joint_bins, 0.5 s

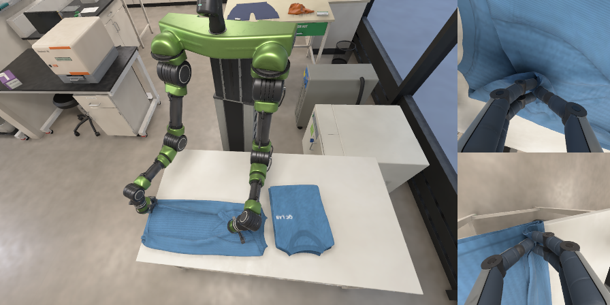R joints 8 20 76 6 -82 157, 558 -298 831, -40 -10 -91, -88 -23 41, 0, tips 0 -9 145, 12 5 147, -12 4 146. L joints 8 11 89 36 -92 127, 520 211 846, -24 -6 -97, 58 -81 -9, 0, tips 0 10 145, 12 -3 147, -12 -2 145. Torso joints 664. Base. Camera 775 346 1960, -50 -25 -83, -34 94 -8

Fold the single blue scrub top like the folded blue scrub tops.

128 128 127 128 129 128 0 128 128 128 128 128 128 128 128 128 129 132 117 129 129 124 0 128 128 128 128 128 128 128 128 128 128 128 128 128
